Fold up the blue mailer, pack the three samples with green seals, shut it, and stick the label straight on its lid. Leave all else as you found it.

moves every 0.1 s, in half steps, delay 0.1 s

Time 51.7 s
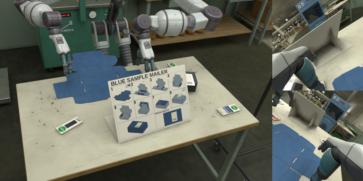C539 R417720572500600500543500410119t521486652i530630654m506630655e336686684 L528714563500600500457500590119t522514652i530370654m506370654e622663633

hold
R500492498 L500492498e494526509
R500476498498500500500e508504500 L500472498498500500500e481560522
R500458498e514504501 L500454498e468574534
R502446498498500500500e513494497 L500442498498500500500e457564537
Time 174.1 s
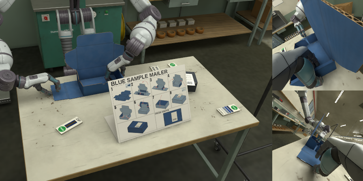C539 R404747547550585520578447532026t521534654i530581654m506581654e309675613 L490748585508599514592488538044t521474653i530410654m506410654e539692691

R510510502504500493500
R500506498508500483500t499496500
R498500498510500474500t499497500
R499488496513500468500t499498500e534546514
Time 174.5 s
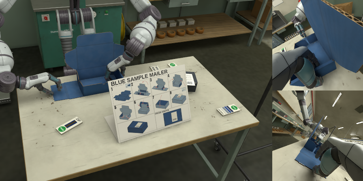C539 R406746547556580522574440530030t521530654i530581654m506581654e310676613 L490748585508599514592488538044t521474653i530410654m506410654e539692691

R501474496513498468500t499501499e535548518
R508460502512498472500t500505499e527540518 Lm499482505
R517452506509500477500t500508499e516532518
R530448511508500481500t501512498e513532523
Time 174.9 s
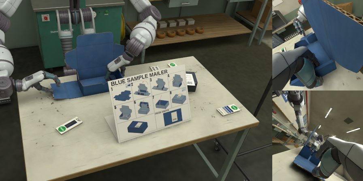C539 R406738547571565528560424524036t520524654i530581654m506581654e315685616 L490748585508599514592487537044t521474653i530410654m506410654e540693691

R544448516507500485500t501514498e515538526
R560450524t502514498 Lm499482504
R572446527501500494500t501506499
R576442527501500496500t501500500
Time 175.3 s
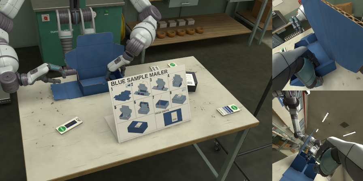C539 R416726551575559530554419522022t521538653i530581654m506581654e317690621 L490748585508599514592488537044t521474653i530410654m506409655e539692691

R583448533t500497501
R591462535e512510501
R596476536e521512499
R592494535e531518501
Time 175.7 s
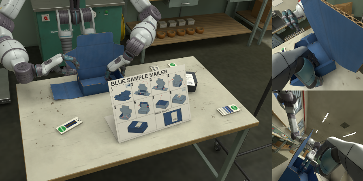C539 R434716559576558531554418522024t521536653i530581654m506581654e318692622 L490748586508599514592487537044t521474653i530410654m506409655e540692691

R585508534e536522502
R575524529e540524505 Lm499483504
R565538523e540524505
R549548517
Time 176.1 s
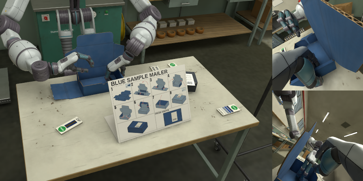C539 R451718566576558531553418522024t521536653i530581654m506581654e325696622 L490748586508599514592487537044t521474653i530410654m506409655e539692691

R529544509t500498500i500502500m500502500
R482496490t500497500i500503500m500503500 Lm500483504
R431442468t500498500i500501500m500501500e447468490
R392428453t500496500i500504500m500504500e429454488
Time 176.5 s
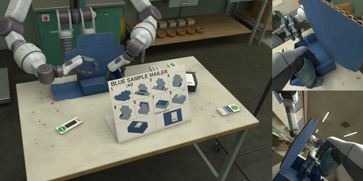C539 R453721566576557531553418521029t521534653i530583654m506583654e329699623 L490748585507599514592488537044t521474653i530410654m506409654e540692691

R380448450499500504500t500498500i500501500m500501500e430452490 Lm499484504
R399460457493500523500t500495500i500505500m500504500e429436480
R427462467485498540500t500496500i500504500m500504500e431418468
R463476481487498532500
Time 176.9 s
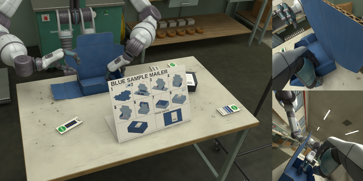C539 R430709557569566528562425525035t521530653i530586654m506586654e314688620 L489748585508599514592487537044t521474653i530410654m506410654e539692691

R487494493495500513500
hold
hold
hold
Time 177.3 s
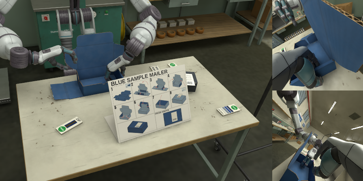C539 R427707556562574525569433528040t521528653i530588654m506589654e308680617 L490748585508599514592488537044t521474653i530410654m506410654e539692691

hold
Lm500484505
R502502498
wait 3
R467536482499500506500t501502500
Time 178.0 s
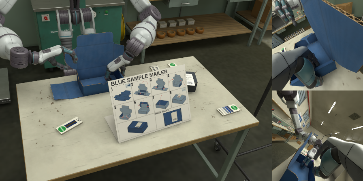C539 R427707556562574525569433528040t521528653i530588654m506589654e308680617 L490748585508599514592487537044t521474653i530410654m506410654e539692691

R433568468497500512500t501507499i500497500m500499500 Lm499483505
R418582463497500514500t500503500i500499500e487494503
R420582463495500513500t500504500i500496500m500496500e492492498
R429590468495500513500t500503500i500496500m500495500e500498498
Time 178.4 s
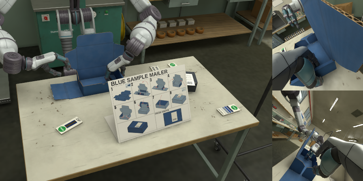C539 R415718551558578524573438529035t522532653i530587654m506588654e306680618 L489748585508599514592488537044t521474653i530410654m506410655e540692691

R443598473495500513500t500503500i500496500m500495500e511506496
R461606481495500511500t500499500m500499500e523516497
R478602487496500509500t500508498i500495499m500498499e531522497
R499570496t500499500i500499500m500499500e525518498
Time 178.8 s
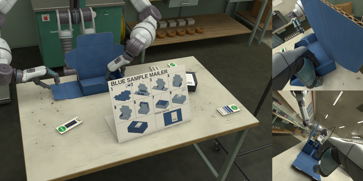C539 R402739546551583521577445531028t522534653i530583654m506583654e309681618 L489748585508599514592488537044t521474653i530410654m506410655e539692691

R514532503499500504500t500503500i500498500 Lm499483504
R528508511500500502500t501511497i500493498m500496499
R538504515502500498500t500499500i500500501m500499500
R529506509503500497500t500502500i500499500m500499500
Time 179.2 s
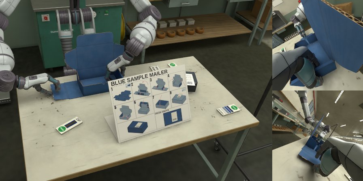C539 R404748547549585520579447532022t522538652i530579654m506581654e312684618 L490748585508599514592488537044t521474653i530410654m506410655e539692691

R520506504504498493500
R510504502506500483500 Lt500499500
R506496499511500472500 Lt500498500
R506484499513500468500t500504500i500503501 Lm500482504
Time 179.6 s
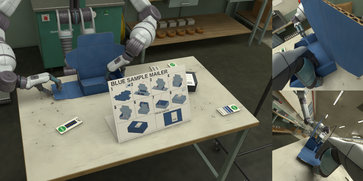C539 R406747547554582522576442530027t521532653i530578654m506580654e314686618 L489748585508599514592487537045t521476653i530410654m505410654e539692691

R508472500513498468500
R516462504512498472500t500507499
R521460505511500478500t501509499e510508502 Lt500498499m500482504
R520474504507500485500t501509499
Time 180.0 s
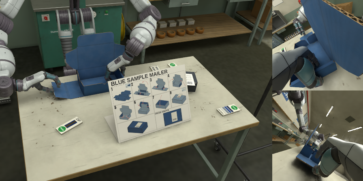C539 R406740548569567528562426525030t521530654i530580655m506580654e318689619 L490748585508599514592487538044t521475654i530410654m506410654e539692691

Rt500506499
R508502500t500504499 Lt500498500
R506502499
Rt500500499
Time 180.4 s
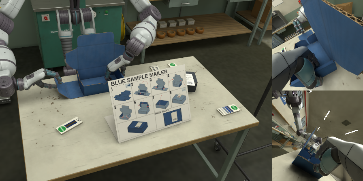C539 R408736548572562530558422523021t521539653i530581655m506580654e318690619 L490748585508599514592488538044t522474653i530410654m506409654e540692691

Rt500499500
R506500499t500498501
R518482504501500494500t500498501 Lt499499500m499484504
R534460512504500491500t500497501
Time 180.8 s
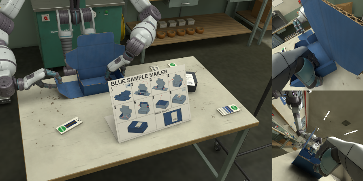C539 R408736549573562530558421523022t521538652i530581655m506580654e318690619 L490748585508599514592487538044t522474653i530410654m506409654e539692691

R553448520504500493500
R566444525e490504508
R577444530e495502505
R585446534t501499500e502504502
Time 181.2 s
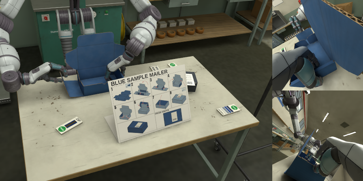C539 R418725553575559531555419522024t521536653i530581655m506580654e317691621 L490748585508599514592487538044t521474653i530410654m506409654e539692691

R591458535501500496500e514510501
R594474538e524516501
R592492535e533522501 Lm500484504
R587506532e536522502 Lt500499500
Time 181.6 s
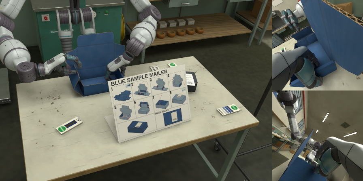C539 R437716560575558531554419522025t521535653i530581655m506580654e319692621 L490748585508599514592487537044t521474653i530410654m506409654e539692691

R575524529t501500500e538524505
R566534525
R551548520 Lm500485504
R536550512t500498501i500501500m500502501
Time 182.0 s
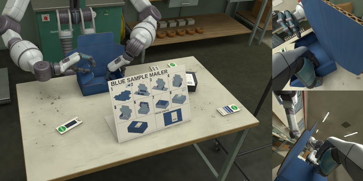C539 R453719567575558531553418522024t522536653i530581655m506580654e327697622 L490748585508599514592487537044t521474653i530410654m506409654e539692691

R491506494t500496501i500503500m500503501 Lt501498500
R441448472t500497501i500501500m500501501e453472489
R398428454t500493500i500504500m500504500e427454486 Lm499485505
R380444448500500502500t499496500i500499500m500500499e431454488 Lt500499500
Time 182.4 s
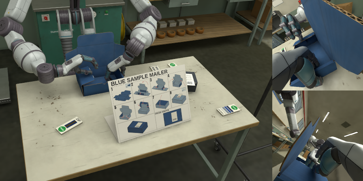C539 R452719567576557531553418521027t523535654i530583655m506583655e327697622 L490748585507599514592488537044t522474653i530410654m506409654e540692691

R394458453494500519500t499493500i500503500m500503500e428440482
R422460464485500540500t499491500i500505500m500505500e427416469
R456470478486500536500
R482488490t500498500
